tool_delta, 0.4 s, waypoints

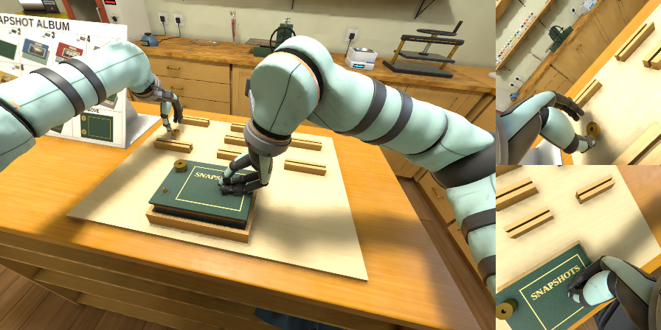R -25 257 237, -79 62 -1, 62 79 1, 0, tips 14 34 104, 20 41 105, 5 37 103. L -198 288 496, -1 100 0, -19 -1 -98, 36, tips 12 -15 104, 19 -63 106, 5 -63 106. Base. Head -10 23. Camera 335, 4 66 75, 100 -6 0

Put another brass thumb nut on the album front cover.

R501502501501500500500t500503499i499498499m500503502 L501501523501501500501t500500500i500500500m500500500 B500500500 E500500
